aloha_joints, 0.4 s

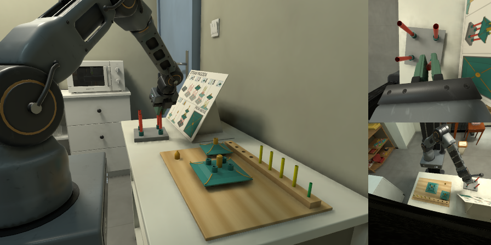R joints -49 43 86 51 38 89, 386 504 123, -12 59 -80, 98 20 0, 11. Torso joints 451. Base. Camera 211 -394 320, 29 92 -27, 96 -30 0
[-0.847, 0.759, 1.496, 0.883, 0.666, 1.560, 0.12, 0.451, 0.000, 0.000, 0.000]

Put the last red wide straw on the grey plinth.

[-0.848, 0.769, 1.490, 0.887, 0.662, 1.556, 0.00, 0.451, 0.000, 0.000, 0.000]
